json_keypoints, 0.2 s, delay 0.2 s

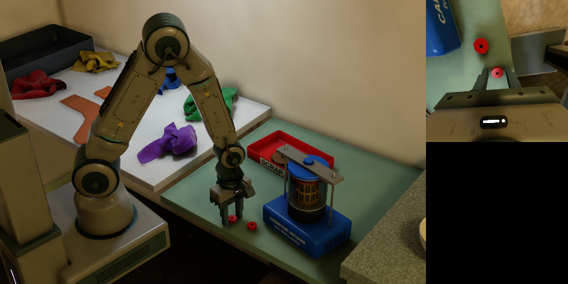R 349 -184 794, 0 0 -100, -100 7 0, 39. Base. Camera -426 -1059 1792, 54 65 -54, 75 -66 -5
{"arm": {"points": [348.4, -183.3, 914.4, 377.9, -185.6, 794.5, 319.3, -181.5, 794.4]}, "base": [0.0, 0.0, 0.000]}

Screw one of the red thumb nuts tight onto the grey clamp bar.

{"arm": {"points": [348.1, -183.4, 914.2, 368.6, -185.1, 794.3, 328.0, -182.2, 794.2]}}
